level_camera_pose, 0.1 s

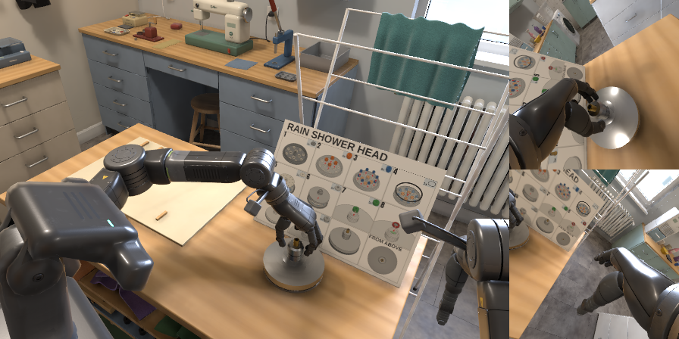R 330 494 373, 0 100 0, 55 0 84, 96, tips 15 -12 123, 21 106 124, 4 106 125, -13 107 122, -28 104 102. L 120 667 620, 0 100 1, -96 0 29, 46, tips 15 -16 125, 24 -78 126, 7 -78 126, -10 -41 63, -22 -39 56. Base. Camera 748, 2 58 81, 100 -3 0
R582623343500600500555500584096t500500500i500500500m500500500r500500500l500500500 L530667405500600501404500529046t500500500i500500500m500500500r500500500l500500500 B500500500

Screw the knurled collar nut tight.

R583624343500600500555500584096 L530667405500600500401500489047t500501500m500501499r500501502l501500501
